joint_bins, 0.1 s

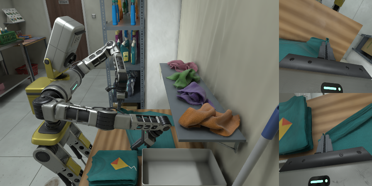R joints 87 16 -115 42 -54 113 -155, 453 -192 868, -71 0 -71, 0 100 0, 3. L joints 123 28 -124 116 -60 65 -101, 340 97 934, -15 -2 -99, -15 99 0, 3. Torso joints 372. Base. Camera 497 -945 1559, -2 89 -45, 100 2 -1

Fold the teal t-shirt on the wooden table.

128 128 128 128 128 128 128 6 128 126 125 136 120 120 142 0 128 128 128 128
